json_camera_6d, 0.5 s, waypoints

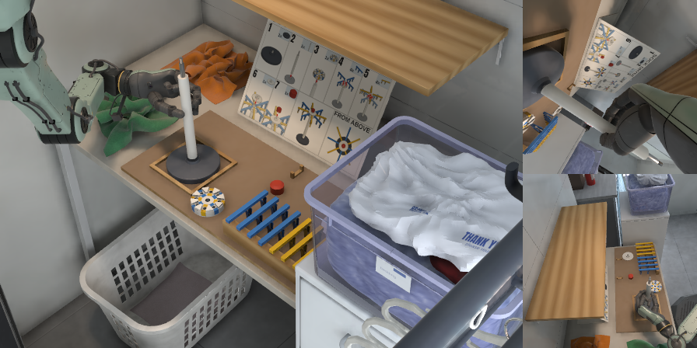R -182 -157 2014, 59 54 -60, 81 -43 40, 19, tips 19 35 148, 30 73 150, 8 74 149, -14 52 67. Camera 1437, -3 -73 -68
{"arm": {"position": [-0.182, -0.157, 2.014], "rotation": [0.037, 0.722, 0.691, 0.808, -0.428, 0.404], "gripper": 0.019, "thumb": [0.019, 0.035, 0.148], "index": [0.030, 0.073, 0.150], "middle": [0.008, 0.074, 0.149], "ring": [-0.014, 0.052, 0.067]}}

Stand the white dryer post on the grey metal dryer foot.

{"arm": {"position": [-0.181, -0.156, 2.013], "rotation": [0.030, 0.721, 0.692, 0.829, -0.405, 0.386], "gripper": 0.026, "thumb": [0.018, 0.031, 0.149], "index": [0.030, 0.079, 0.150], "middle": [0.007, 0.079, 0.149], "ring": [-0.014, 0.051, 0.068]}}
